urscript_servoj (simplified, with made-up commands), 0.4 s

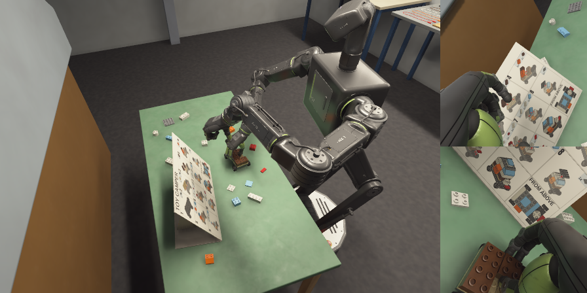R joints 47 41 -83 114 18 -63 65, 423 -88 803, 1 2 -100, 95 32 2, 25, tips 16 26 124, 24 67 125, 6 67 125, -10 43 56, -22 42 51. L joints 96 38 -86 105 74 -67 41, 517 72 1080, 0 0 -100, -86 50 0, 40, tips 15 -9 115, 15 -85 117, 7 -44 74, -10 -40 66, -21 -39 60. Torso joints 456. Base. Camera 567 828 1773, -5 -72 -69, -99 12 -5
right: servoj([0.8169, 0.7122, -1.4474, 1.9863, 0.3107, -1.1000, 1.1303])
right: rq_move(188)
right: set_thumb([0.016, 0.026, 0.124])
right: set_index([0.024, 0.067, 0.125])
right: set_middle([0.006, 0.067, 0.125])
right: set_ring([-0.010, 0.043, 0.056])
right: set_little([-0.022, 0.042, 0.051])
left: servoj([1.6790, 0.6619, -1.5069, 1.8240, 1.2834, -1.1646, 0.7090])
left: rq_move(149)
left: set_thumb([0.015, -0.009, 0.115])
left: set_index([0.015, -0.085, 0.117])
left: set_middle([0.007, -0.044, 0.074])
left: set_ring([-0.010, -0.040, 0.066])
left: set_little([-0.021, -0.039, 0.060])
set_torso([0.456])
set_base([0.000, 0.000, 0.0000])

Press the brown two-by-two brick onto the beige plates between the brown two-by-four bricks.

right: servoj([0.7878, 0.6998, -1.4537, 1.9404, 0.2791, -1.0596, 1.1338])
right: rq_move(226)
right: set_thumb([0.019, 0.058, 0.111])
right: set_index([0.022, 0.051, 0.120])
right: set_middle([0.006, 0.050, 0.118])
right: set_little([-0.021, 0.042, 0.051])
left: servoj([1.6774, 0.6587, -1.5074, 1.8159, 1.2853, -1.1629, 0.7037])
left: rq_move(148)
left: set_thumb([0.016, -0.009, 0.115])
left: set_little([-0.022, -0.039, 0.059])
set_base([0.000, 0.000, -0.0001])
